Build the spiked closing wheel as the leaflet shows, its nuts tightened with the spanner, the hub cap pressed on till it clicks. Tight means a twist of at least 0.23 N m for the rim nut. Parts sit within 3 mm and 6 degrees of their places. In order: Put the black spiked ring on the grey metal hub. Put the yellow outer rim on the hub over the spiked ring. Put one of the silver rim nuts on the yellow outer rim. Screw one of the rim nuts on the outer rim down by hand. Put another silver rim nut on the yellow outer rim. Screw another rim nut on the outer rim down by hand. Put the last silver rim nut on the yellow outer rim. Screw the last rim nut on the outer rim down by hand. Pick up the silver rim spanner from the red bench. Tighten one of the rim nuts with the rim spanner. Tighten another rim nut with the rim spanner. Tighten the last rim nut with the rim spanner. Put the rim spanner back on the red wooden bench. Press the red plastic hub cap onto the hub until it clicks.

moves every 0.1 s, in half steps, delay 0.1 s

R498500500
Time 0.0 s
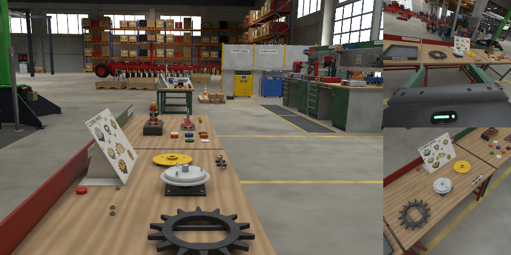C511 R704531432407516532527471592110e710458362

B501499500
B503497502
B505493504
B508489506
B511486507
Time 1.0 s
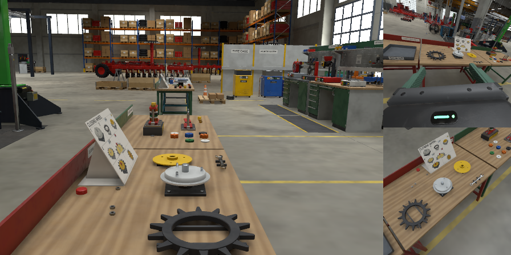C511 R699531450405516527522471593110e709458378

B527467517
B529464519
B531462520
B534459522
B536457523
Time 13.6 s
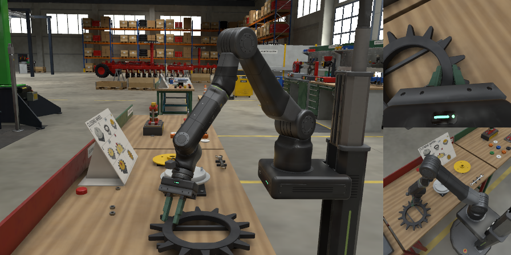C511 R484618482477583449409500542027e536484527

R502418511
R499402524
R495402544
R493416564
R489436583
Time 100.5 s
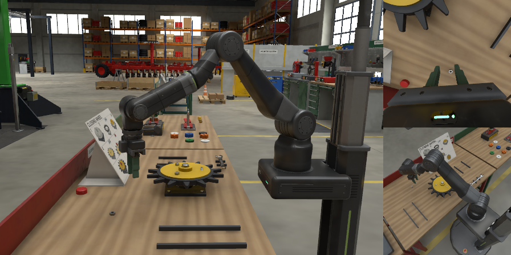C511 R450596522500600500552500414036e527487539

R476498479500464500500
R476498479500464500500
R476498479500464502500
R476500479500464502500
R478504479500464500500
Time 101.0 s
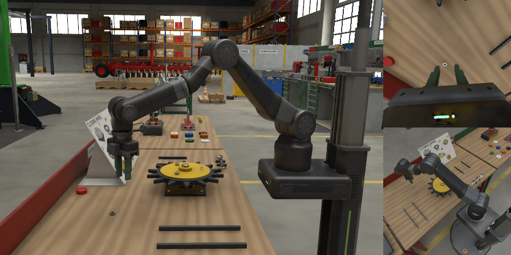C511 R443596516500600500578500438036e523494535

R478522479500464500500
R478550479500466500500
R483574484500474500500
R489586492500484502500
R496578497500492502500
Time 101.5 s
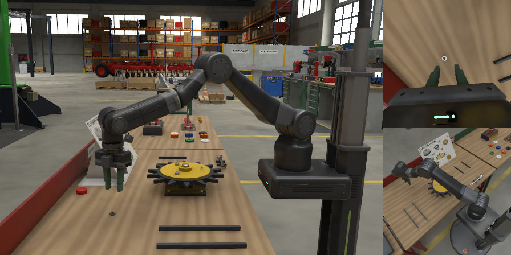C511 R437607510501600501594499465036e517506531

R500558500
R502532502
R502510502
R502500502
hold
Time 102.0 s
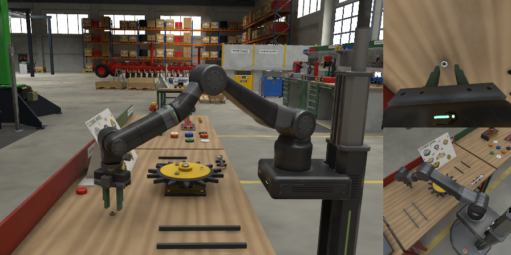C511 R436620509500600501595500468036e513513529

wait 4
R501496504
hold
R502498502
hold
R502500502
R498510508498504500500
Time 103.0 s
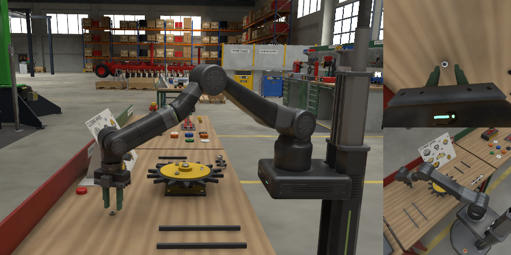C511 R436620510500600501595500468036e513513529

R495520513498506500500
R496524511500504500500
R499520504
R502512500
hold
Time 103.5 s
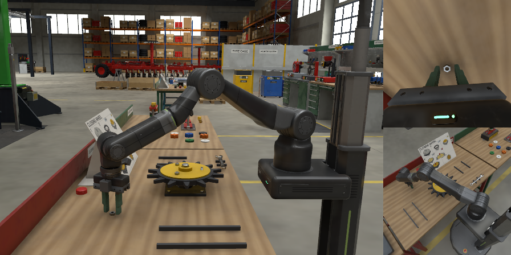C511 R435625511500600500594500465036e511517530

hold
R502498502500500500464
hold
hold
hold
hold
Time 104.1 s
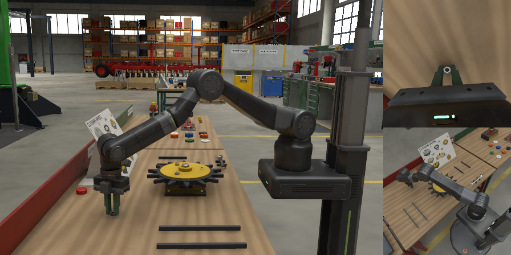C511 R435626511500600500594500465016e511517529

hold
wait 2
R502472502
R504446503
R509418506500498502500
R516404512500492500500
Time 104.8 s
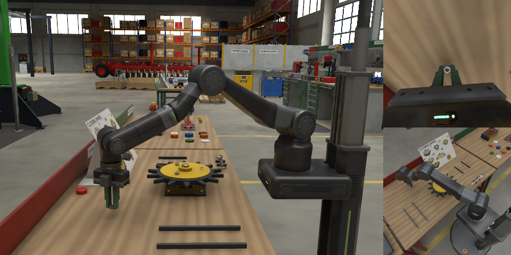C511 R435619512500600500594500466016e512514530

R530400523500484500500
R544412534500476498500
R554434542500468498500
R561460548500464500500
R563480550500462500500
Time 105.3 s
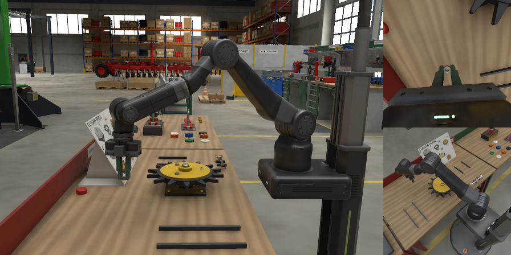C511 R445597519500600500599500487016e523493536

R563490552500462500500
R563496550500464498500
R565498549502464498500
R565500550502462500500
R563498550500462500500
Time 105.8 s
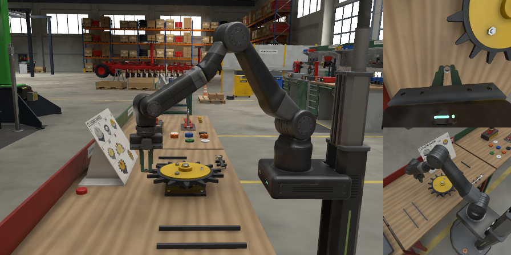C511 R463595533500600500597500522016e533479544

R563498550500464500500
R563498548500464500500
R565498549500462500500
R563498548500462498500
R563500548502464498500
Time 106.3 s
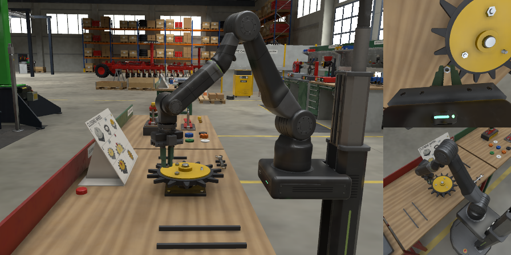C511 R480595546500600499583501555016e543469551

R563500550502464500500
R565498550500462500500
R565498549500462500500
R563498548500464500500
R561498548500464500500
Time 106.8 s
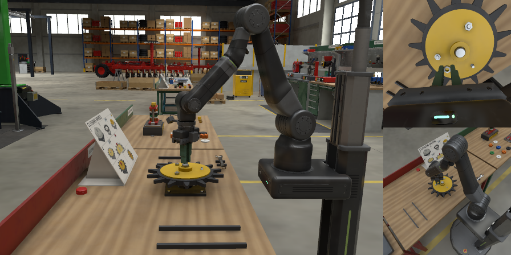C511 R497595560500600500559500581016e552462558

R560500547502464500500
R556500543502466500500
R542504531500476498500
R526510520500486498500
R512508509
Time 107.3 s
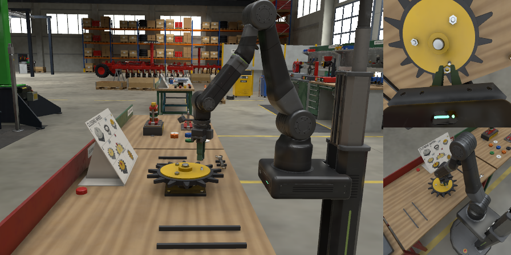C511 R511596570500600500533500594016e559458564

hold
hold
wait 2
R500500500
R500502500
hold
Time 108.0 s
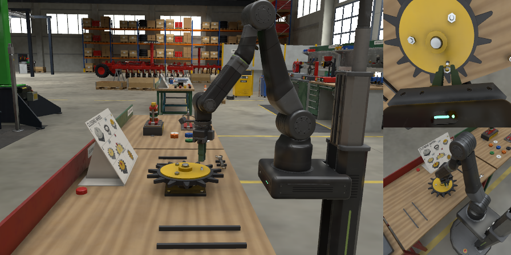C511 R511596571500600500532500595016e559458564

hold
hold
R502516500
R502532500
R502532500
R502524500
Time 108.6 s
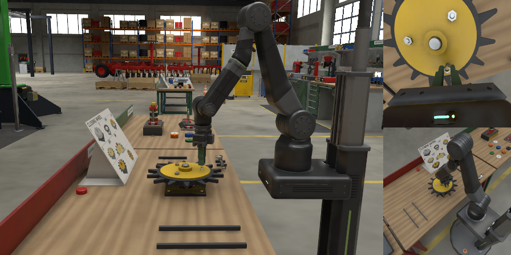C511 R511601571501600500532500595016e555460563

R504518501
R502516500
R502510500
hold
hold
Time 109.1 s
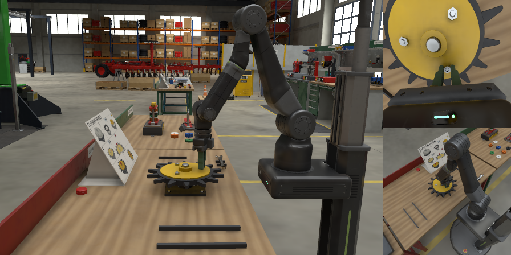C511 R511604571500600500532500595016e551462562

R502506498500546500500
R502506498500592500500
R502506498498608500500
R502506498498610500500
R502506498500610500500
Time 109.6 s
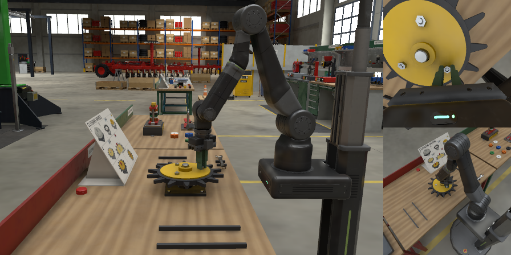C511 R511605571500600500583500556016e551462562

R502506498500610500500
R502506498498612502500
R502506498498612502500
R502506498498610500500
R502504498498610500500
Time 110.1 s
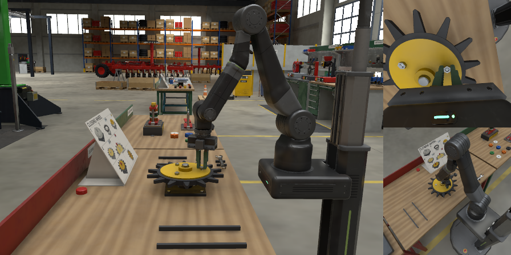C511 R511605571500600500590500457016e551462562

R502504498498612500500
R500504498498612500500
R500504498498610500500
R500504498498610502500
R500504498498610502500
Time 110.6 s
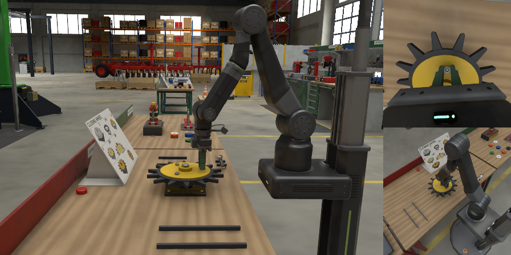C511 R512605571500600500508500400016e551462562

R500504500498610500500
R500504500498612500500
R502504500498612502500
R502504500498610502500
R502504500498610500500
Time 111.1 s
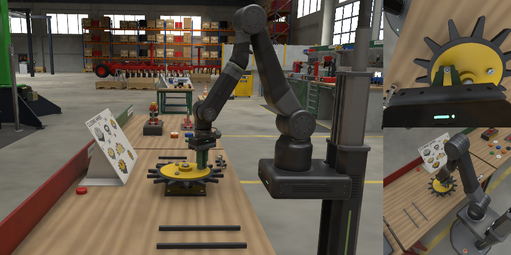C511 R511605571500600500418500443016e551462562

R502504500500612500500
R502504500500612500500
R502504500498610500500
R502504500498608502500
R502504500500592502500
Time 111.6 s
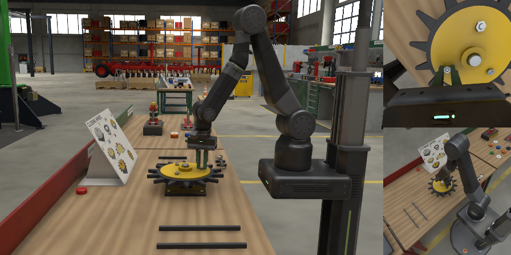C511 R511605571500600500409500541016e550463562

R502504500500570500512
R502504500500540500500
hold
hold
hold
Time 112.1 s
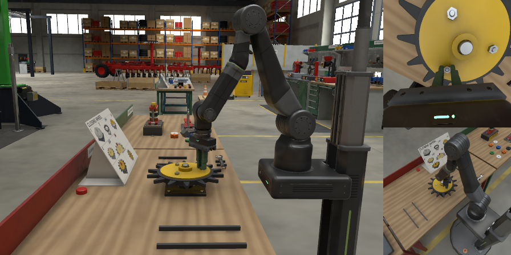C511 R511605571500600500435500576026e550463562

hold
R502498500500492500500
R502498500500454500500
R502498500500414500500
R502498500500394500500
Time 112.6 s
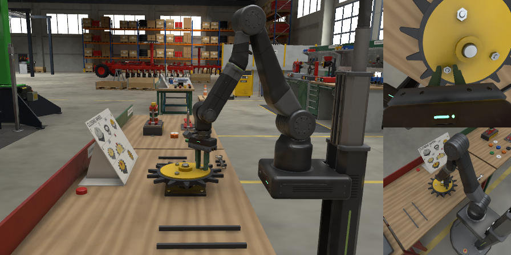C511 R512605571500600500418500558028e550463562

R502498500500390500500
R500500500500390500500
R500500500500390500500
R502500500500390500500
R502498500500392500500
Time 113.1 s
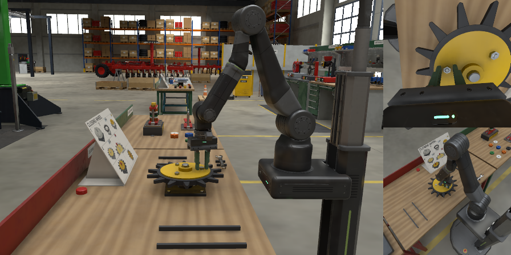C511 R511605571500600500409500459028e550463562

R502498500500392500500
R502498500502390500500
R502500500502390500500
R500500500500390500500
R500500500500390500500
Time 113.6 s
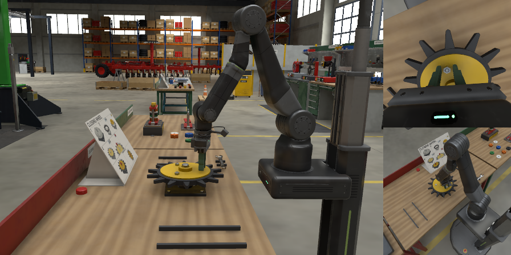C511 R512605571500600500489500401028e550463562

R502500500500390500500
R502498500500390500500
R502498500502392500500
R502500500502392500500
R502500500500390500500
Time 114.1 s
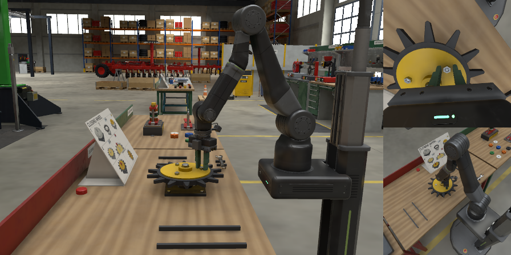C511 R512605571500600500580500441028e550463562

R502498500500390500500
R502498500500390500500
R502500500500390500500
R500500500500390500500
R500498500502390502500
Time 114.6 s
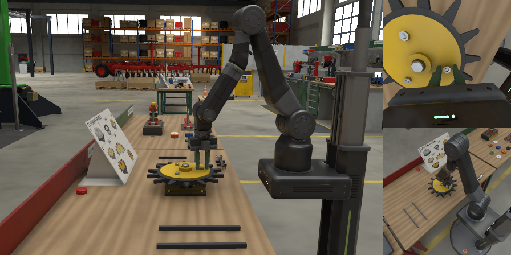C511 R512605571501600500592500540028e550463562

R502498500502394502500
R502500500500412500500
R502500500500434500500
R502498500500464500500
R502498500
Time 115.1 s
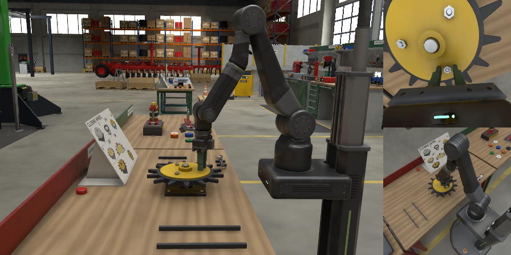C511 R512605571500600500535500594028e550463562

hold
R502500500500500500472
hold
hold
hold
hold
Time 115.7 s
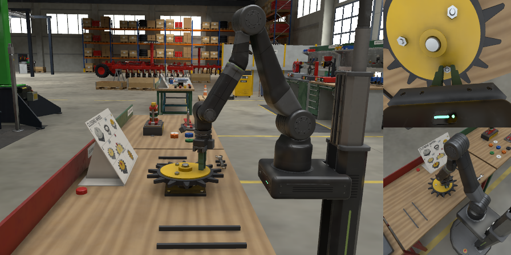C511 R512605571500600500533500595016e550463562

hold
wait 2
R500498500500546500500
R500498500500594500500
R500498500500608500500
R500498500500608500500
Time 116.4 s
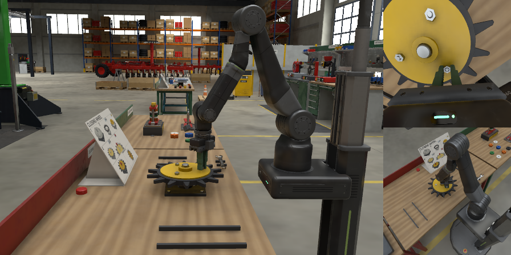C511 R512605571500600500571500571016e550463562

R502498500500610502500
R502498500500610502500
R502498500498610500500
R502498500498610500500
R502498500500610502500
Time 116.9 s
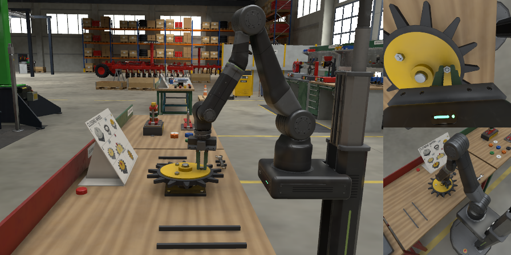C511 R511605571500600500597500475016e550463562

R502498500500610500500
R504498501498610500500
R504498501498610502500
R504498501500610500500
R504498501500610500500
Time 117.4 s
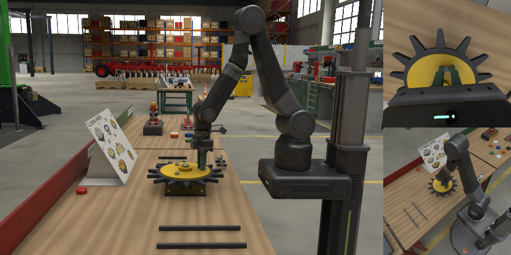C511 R511605571500600500527500404016e550463562

R504498501498608500500
R504498499498608500500
R504498499498610500500
R504498499498610500500
R504498499498610502500
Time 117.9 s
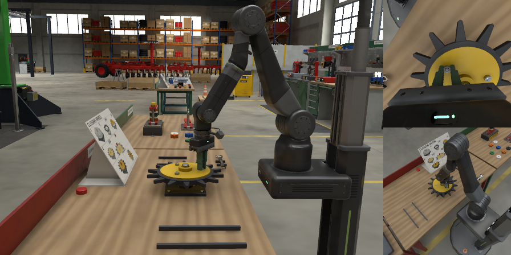C511 R511606571500600500430501428016e550463562

R502498498498610502500
R502498498498610500500
R502498498498610500500
R502496498498610502500
R502496498500606502500
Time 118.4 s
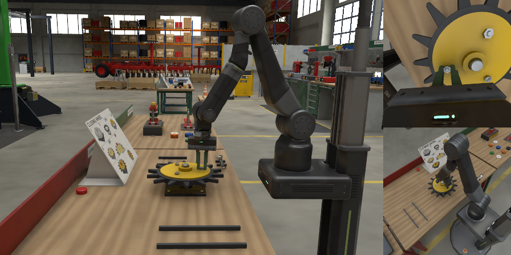C511 R511606571500600500403500524016e550463562

R502496498500588502500
R500496498500566502512
R500496498500536502500
R500496498500512502500
hold
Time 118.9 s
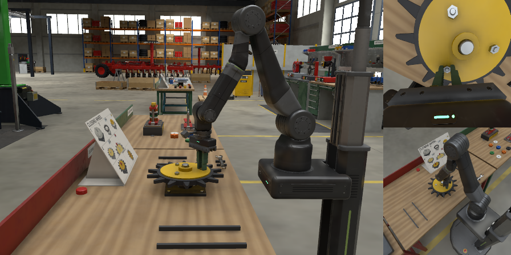C511 R512606571500600500435500576016e550463562

hold
hold
R502500500500492500500
R502500500500454500500
R502500500500412500500
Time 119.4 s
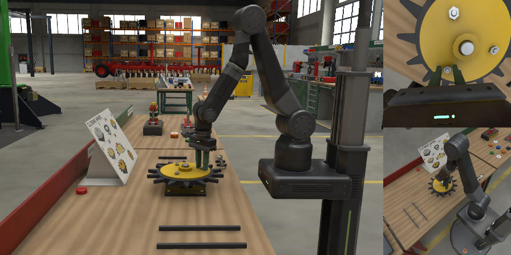C511 R511605571500600500430500571028e550463562

R502498500500394500500
R502498500500390500500
R502498500500390500500
R502500500502392500500
R500500500502390500500
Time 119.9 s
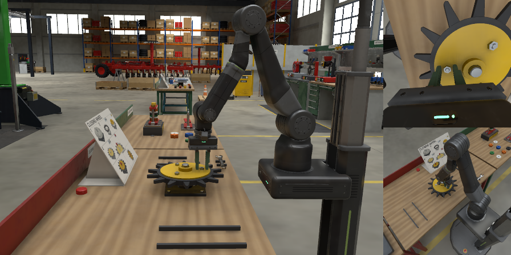C511 R512605571500600500402500479028e550463562

R502500500500390498500
R502498500500390498500
R502498500500390500500
R500498500500390500500
R502500500500392500500
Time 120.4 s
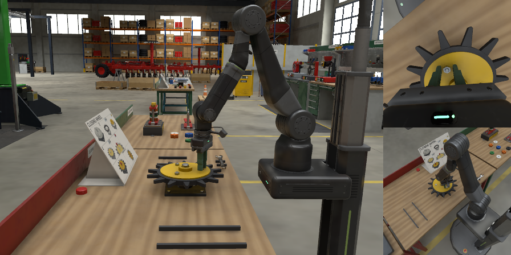C511 R512605571500600500469500405028e550463562

R502500500500392500500
R502500500502390500500
R500498500502390502500
R502498500500390500500
R502498502500390500500
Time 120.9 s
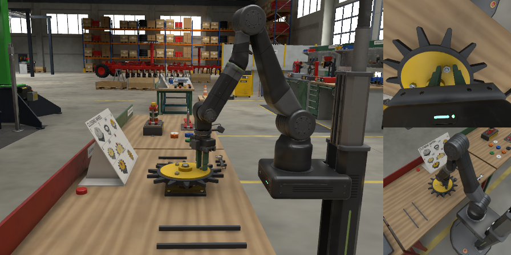C511 R511605571500600500567500425028e550463562

R502500500500390500500
R502500500502392500500
R502498500502392500500
R502498500500390500500
R500500500500390500500
